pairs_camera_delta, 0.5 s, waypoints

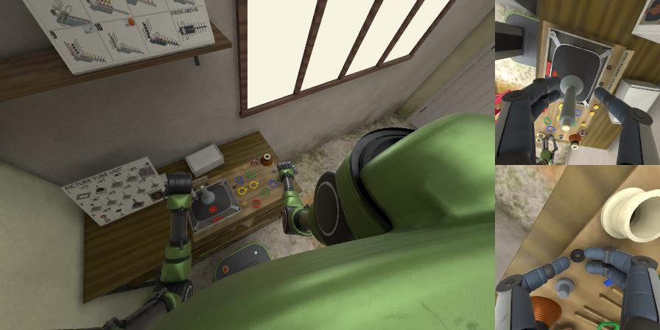R 227 77 1117, 0 52 85, -32 81 -49, 19, tips 0 -19 129, 12 17 130, -12 17 130. L -272 133 783, 0 52 85, -60 -68 42, 50, tips 0 34 145, 12 -33 147, -12 -33 147. Base. Camera 1808, 0 -52 -85

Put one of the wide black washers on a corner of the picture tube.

R: position x=+0 y=+3 z=+5 rotation rx=+0.0 ry=+0.0 rz=+0.0 grip=-2 thumb thumb_x=+0 thumb_y=+2 thumb_z=+1 index index_x=+0 index_y=-2 index_z=+0 middle middle_x=+0 middle_y=-2 middle_z=+0 | L: position x=+0 y=+0 z=+0 rotation rx=+0.0 ry=+0.0 rz=+0.1 grip=+1 thumb thumb_x=+0 thumb_y=+0 thumb_z=+0 index index_x=+0 index_y=-1 index_z=+0 middle middle_x=+0 middle_y=+0 middle_z=+0 | base forward=+0 left=+0 turn_left=+0.0
